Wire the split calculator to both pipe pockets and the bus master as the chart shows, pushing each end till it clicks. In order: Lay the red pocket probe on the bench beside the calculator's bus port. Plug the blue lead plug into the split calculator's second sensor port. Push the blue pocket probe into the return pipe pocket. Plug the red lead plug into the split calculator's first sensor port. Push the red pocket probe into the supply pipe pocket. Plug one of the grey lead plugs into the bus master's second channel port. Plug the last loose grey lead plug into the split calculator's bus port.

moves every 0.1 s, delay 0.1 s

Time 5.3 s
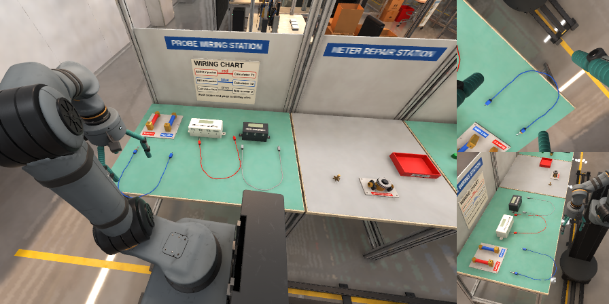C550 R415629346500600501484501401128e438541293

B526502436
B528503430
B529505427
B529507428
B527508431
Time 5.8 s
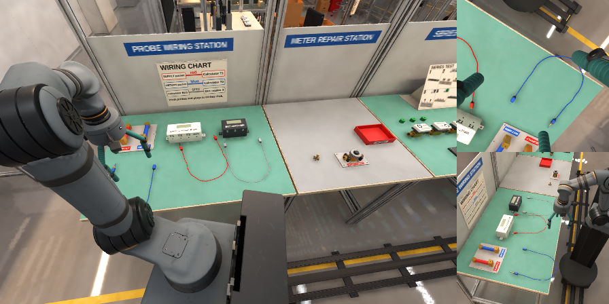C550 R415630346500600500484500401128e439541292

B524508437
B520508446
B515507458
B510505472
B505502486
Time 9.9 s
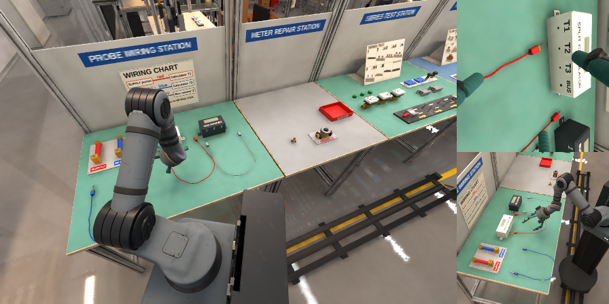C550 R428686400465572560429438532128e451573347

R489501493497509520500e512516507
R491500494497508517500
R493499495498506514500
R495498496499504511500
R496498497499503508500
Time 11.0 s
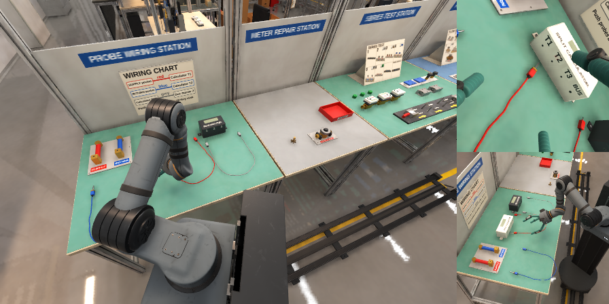C550 R422686396451559564464419547128e458584351

R491517515500501500460
R487525522500502500460
R485529524500502500460
R487526522500502499460
R491520517500501499460
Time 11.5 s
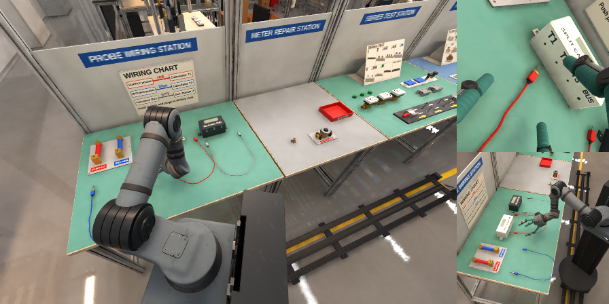C550 R416697405451559565465419547102e452593356

R495510509500501500460
R499503503500501500460
hold
hold
hold
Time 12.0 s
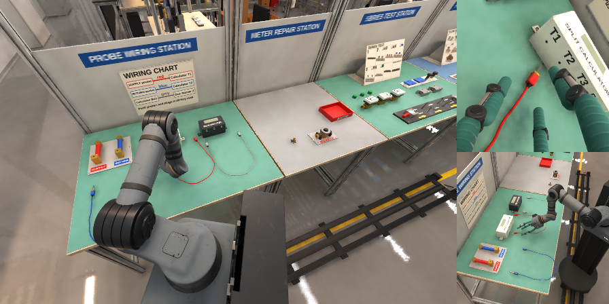C550 R414701409452559565466419548057e448599358

hold
R497503506
R494505512500500500491
R492509516
R491511518500500500481
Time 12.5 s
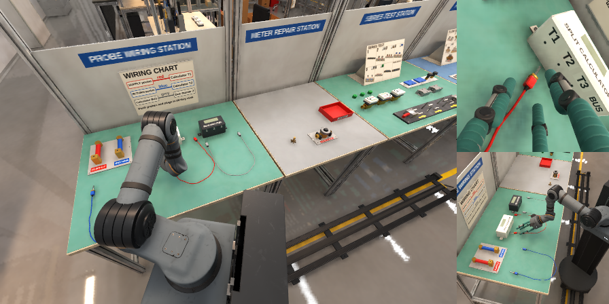C550 R413702413452559565466419548048e447600359

R492511515
R494511510500500500487
R496508505
R498505502500500500483
R500503501
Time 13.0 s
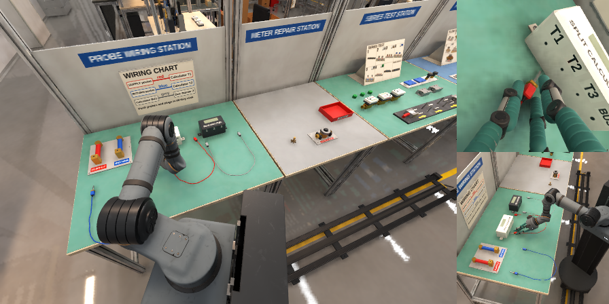C550 R409708419452559565466419548024e444606362

hold
hold
R500501500
hold
hold
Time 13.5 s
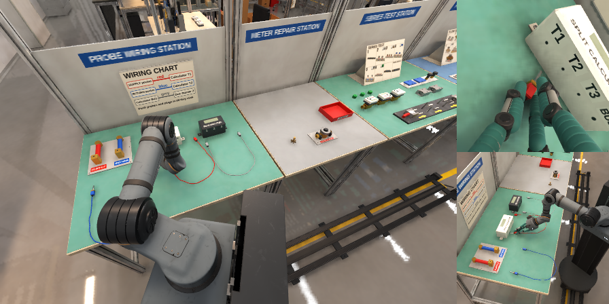C550 R409708419452559565466419547018e444607362

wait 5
R502489501500501499500
R506479502500503499500
R519480506500508500500
R532489510500512500500
R540497514500514500500
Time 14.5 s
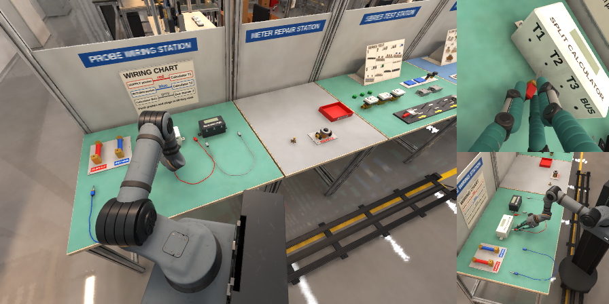C550 R415702421458559569469419550018e444600360

R539504514500515500500
R527514509501511500500
R512521503
R504517501500502500500
R501508500
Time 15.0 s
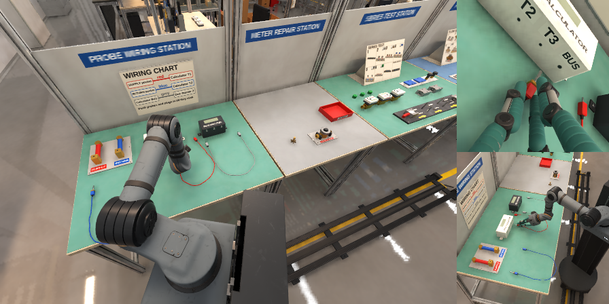C550 R429707425471559575479419555018e449605361

R500502500
hold
hold
hold
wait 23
R500501500500500500514
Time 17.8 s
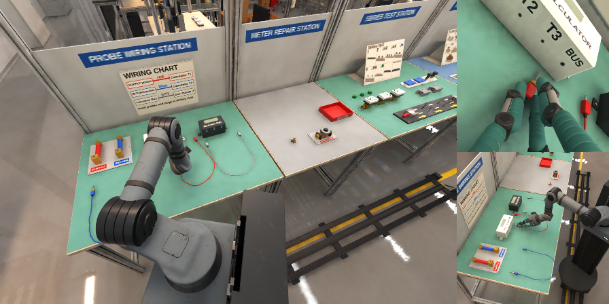C550 R429708425471559576479419555018e449606361

R500501500500500500505
hold
hold
R500496499500500500511
R502486494
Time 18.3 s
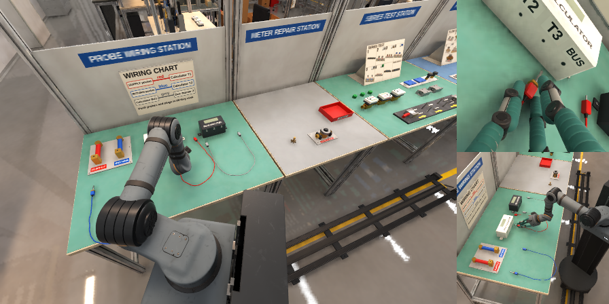C550 R429708425471559576479419555023e449607361

R501476486
R493473473501500500500
R482477461502500500514
R473485456503500501500
R470492455504501501500
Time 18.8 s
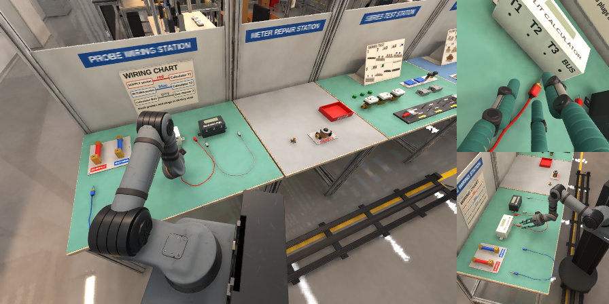C550 R425697411471557577480418554041e446596354

R469496455505501502500
R468497454506501502500
R468497454506501502500
R468497453506501502500
R468496453506501502500
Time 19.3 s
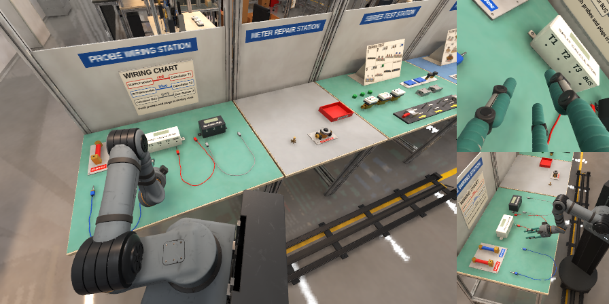C550 R408694387470549582483413546048e430599338

R468497454505502501500
R468502456505502501500
R469508461505501501500
R479519479
R489525496
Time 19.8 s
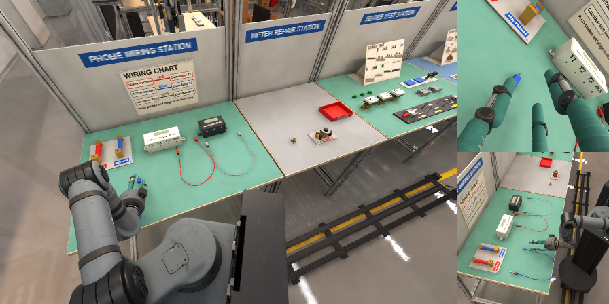C550 R391696365470541586486409539048e408606313

R497518503
hold
hold
hold
R497502507
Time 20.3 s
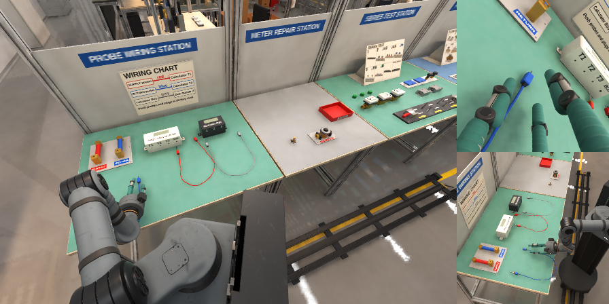C550 R389702366470541586486409538048e404614311

R495505515500500501492
R493508520
R493510521500501500482
R494512517
R496511512500500500490
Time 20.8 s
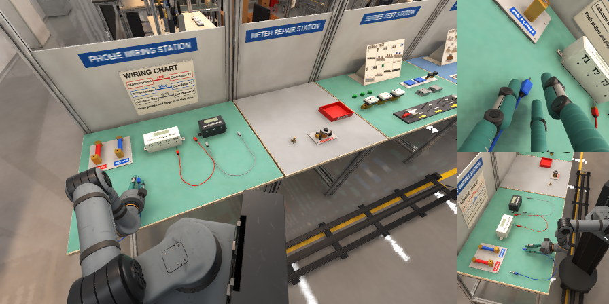C550 R386705374471540587487408538031e404616315

R498508506
R499505503499500500482
R499503501
R500502500
Re498502504
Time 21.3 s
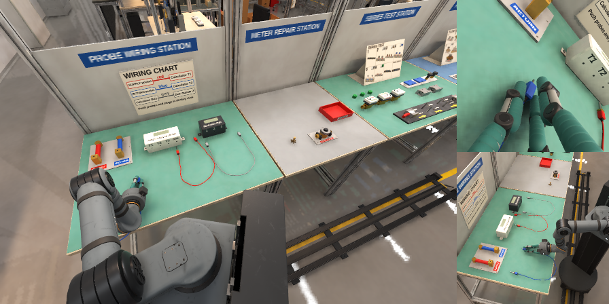C550 R386709377471541587487409539019e404620317

hold
hold
hold
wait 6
R500489500
R501477502
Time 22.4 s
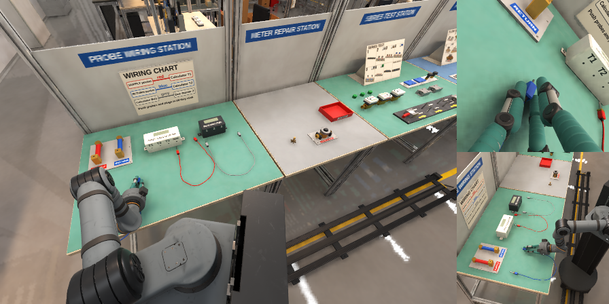C550 R386709377471540587488409538018e403620318

R508473513500499500500
R517477526
R523487537500498500500
R525498541500498500500
R526503542
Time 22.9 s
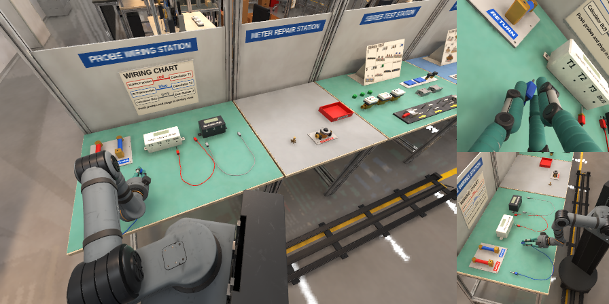C550 R392698386470541586486409539018e411609327

R526503541500498500500
R527503541500498500500
R526503540500498500500
R522503534
R517502526
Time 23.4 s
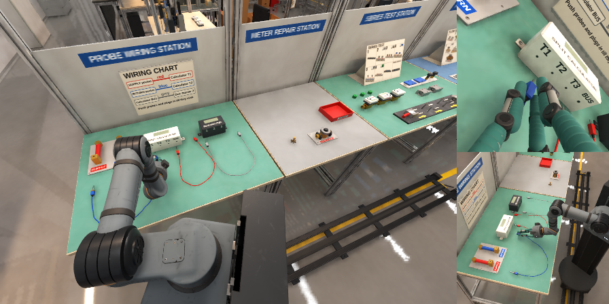C550 R406700408468541586485409538018e429611344

R509501514
hold
hold
hold
hold
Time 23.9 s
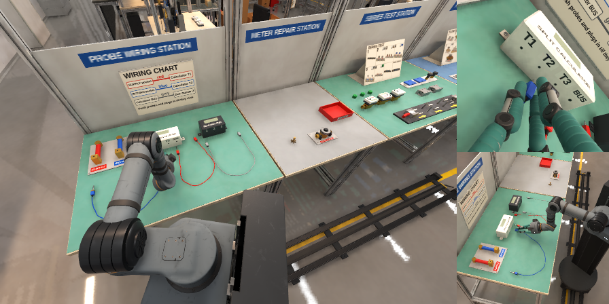C550 R411700415467541585485409538018e434611348

hold
hold
R497500507
R494500515500499501500
R492501518
R493501517
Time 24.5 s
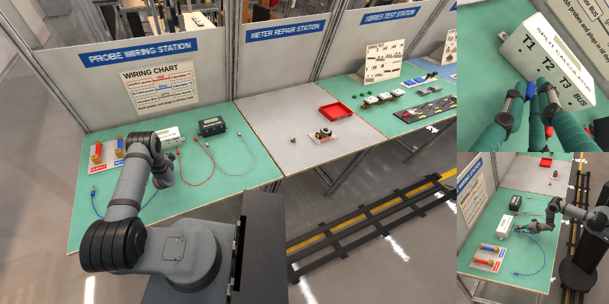C550 R409700418467540585485409538018e434612349

R495500511
R497499506
R498499504
R499500505
R499500506
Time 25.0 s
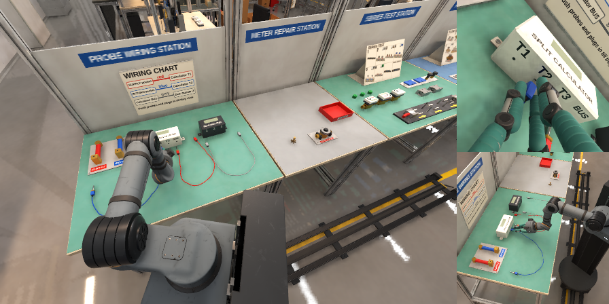C550 R407700424466540585485409538018e432612351

R498500505
R498500504
hold
hold
hold
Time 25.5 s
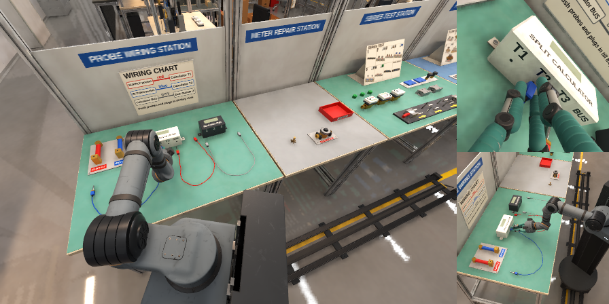C550 R407700426466541585485409538018e432613352

hold
R498500503
R497500506
R496500508
R496500509
R495500511
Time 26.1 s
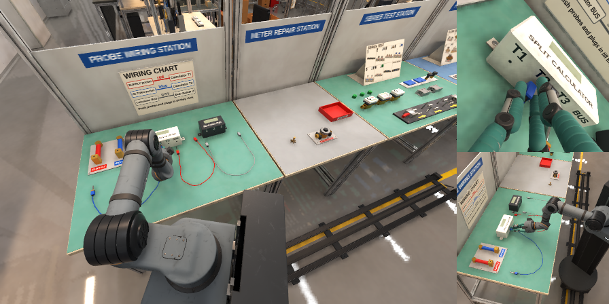C550 R406700428467541585485409539018e431613353

R495500511
hold
hold
R497500506
R499500502
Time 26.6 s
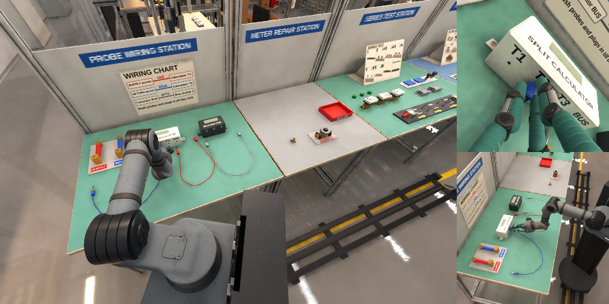C550 R406700428467542585485409539018e430612353

R500500499
R501500498
R501499497
hold
hold
hold
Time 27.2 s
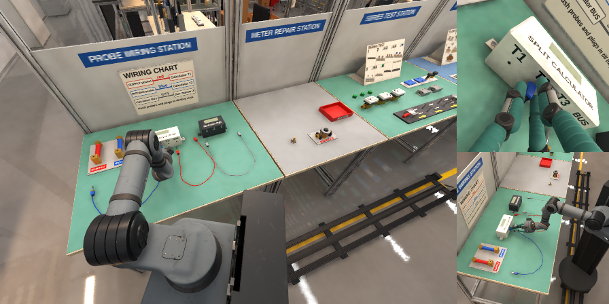C550 R406701427467541585485409538018e431613351

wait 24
R501499497500500500515
R501499497500500500505
hold
R500501500
R501495497500500500511
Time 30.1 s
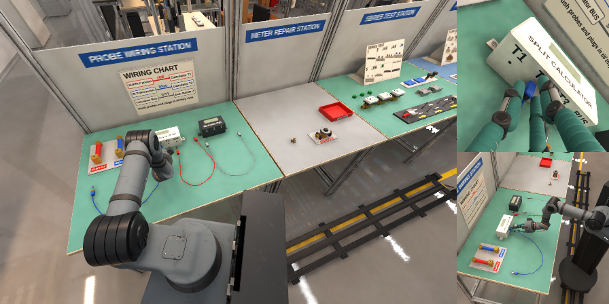C550 R406700427467540585485409538023e431613352

R504484489
R500478478
R490478466499499499500
R478485460498499499514
R469492459497500498500
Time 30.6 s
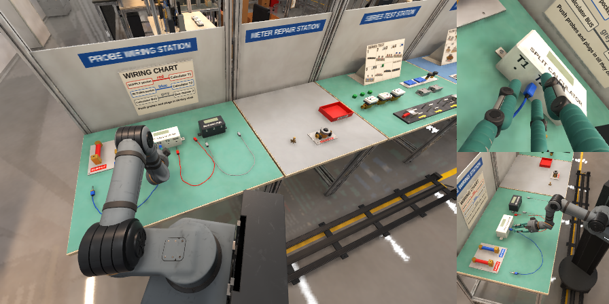C550 R404692415466542584484409539035e430604347

R465498460496500498500
R464499460495499497500
R464500460494499497500
R464500460494499497500
R464500460494499497500e466485472
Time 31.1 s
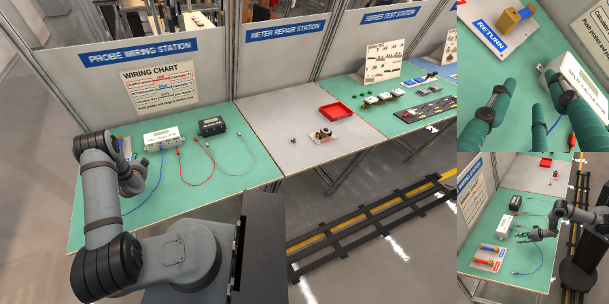C550 R385690394467551580480414547048e413595331

R465499460493499497500e467484472
R465500461493499497500
R465500460494499497500
R464499460494498497500
R464499460494498497500
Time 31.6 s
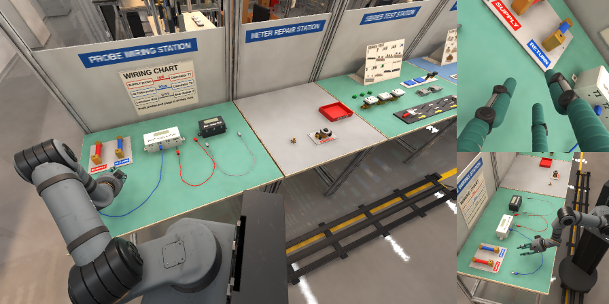C550 R366691373468561572475421556048e396588314

R465500461493499497500
R465500460493499497500
R465503461495499498500
R464508463496499499500
R471516474497499499500
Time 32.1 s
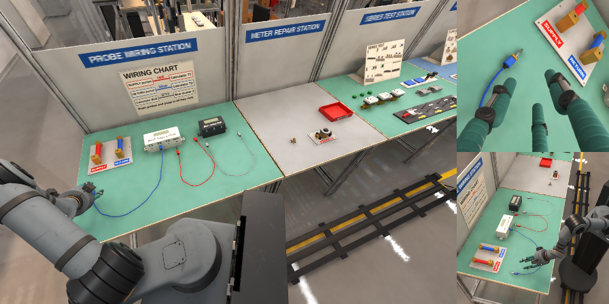C550 R347692352470570564470429564048e385583296

R483524492
R494522503
R499511504
R500502501
hold
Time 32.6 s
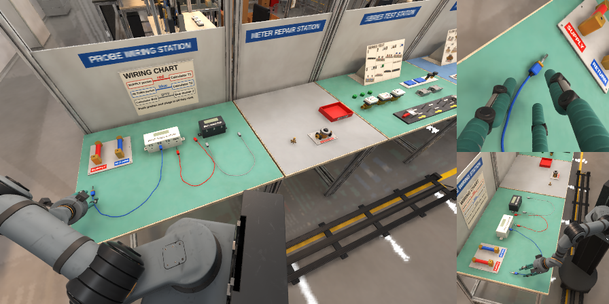C550 R340700348470572563469430565048e379591292

hold
R496503507
R492507513500501500492
R489512519499503500500
R487514522500503500482
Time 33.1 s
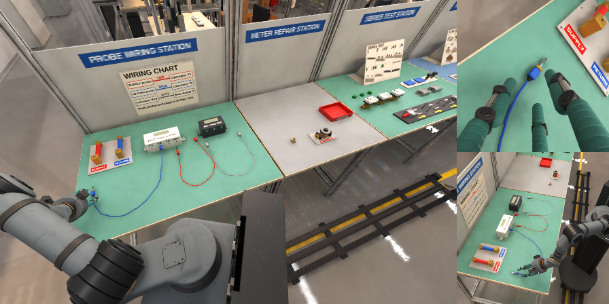C550 R338702352471572563470430565047e378593294

R489514519
R493513513500500500488
R497509507
R498505503500500501482
R499502501
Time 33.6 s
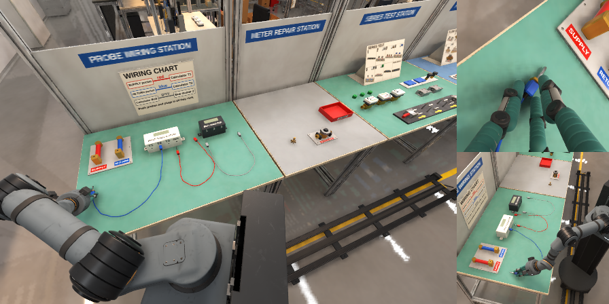C550 R334709359473572564471431566024e376602300

R500502500500500500500
R500501500
hold
hold
hold
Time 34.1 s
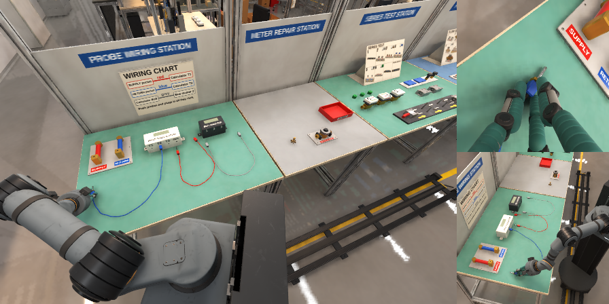C550 R333709360472572564472430566018e375602300

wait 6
R500488500
R500473500500499499500
R500459502501495497500
R501454504503491494500
R503460508505486490500
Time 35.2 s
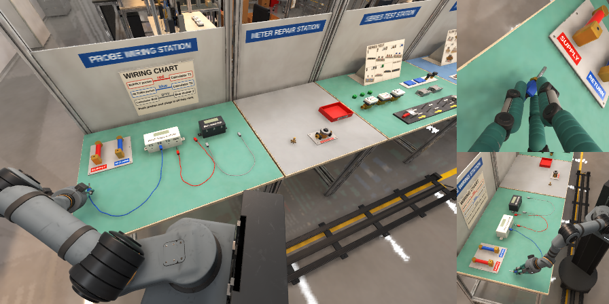C550 R334699360472572563468430564018e378593299

R504470512507481487500
R504479515508478485500
R505484516509478485500
R506488516509478485500
R507490515509479485500
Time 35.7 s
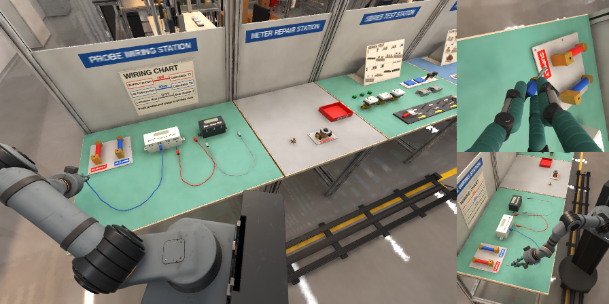C550 R336683366467571562434436539018e384579304

R507492516509479485500
R507493516509479485500
R507494516510479485500
R507495516510479485500
R507496516510479485500
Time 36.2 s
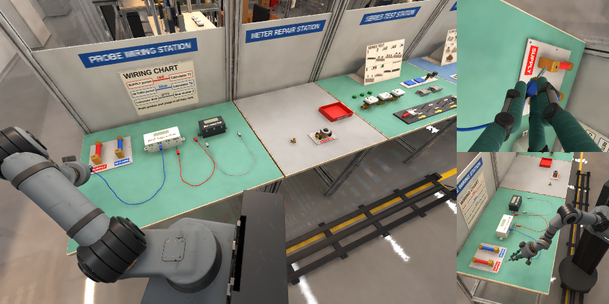C550 R340679374463571561410456497018e389575312

R507496515510479485500
R507496515510480485500
R508496514510480485500
R508496514511480485500
R507496515511479485500
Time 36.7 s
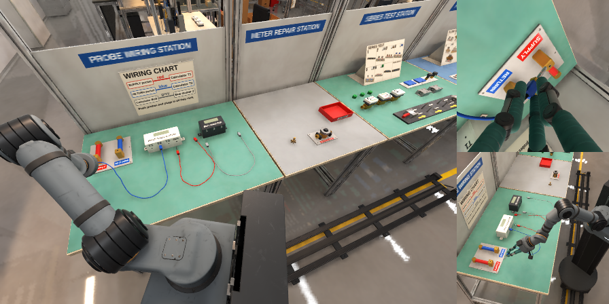C550 R344677382461571559411487456018e393573319

R507496515511480485500
R507497515511480485500
R506498514511480485500
R505498515512480485500
R505498515512480485500
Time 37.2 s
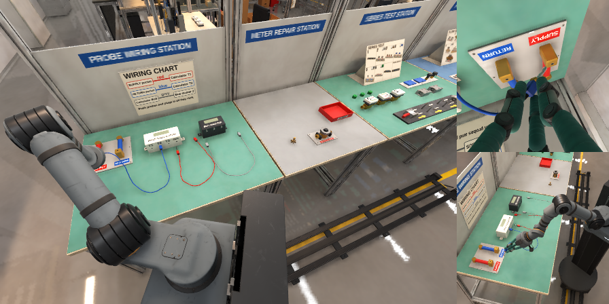C550 R348675390459570558436523427018e398572326

R506498515511480484500
R505498515511480484500
R504498515512481485500
R503499515512481485500
R503499516512480485500
